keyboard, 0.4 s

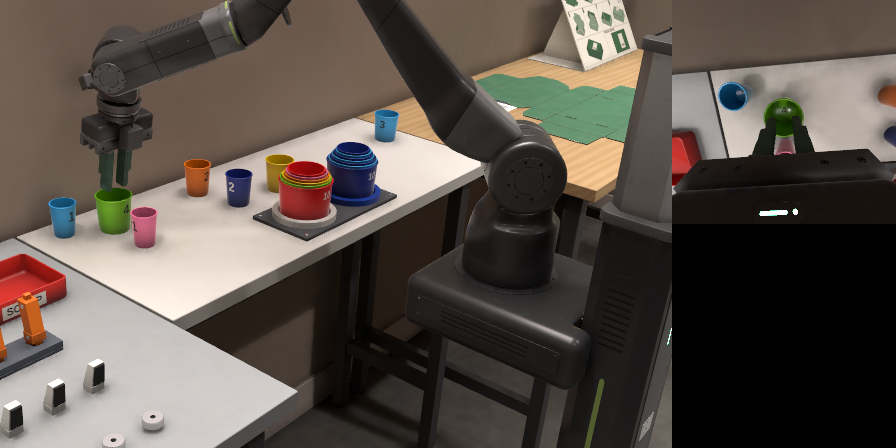R -335 589 1379, -12 99 10, 62 0 79, 22. Base. Camera 1478, 3 42 91, 100 -6 0

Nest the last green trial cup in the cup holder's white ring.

> f2
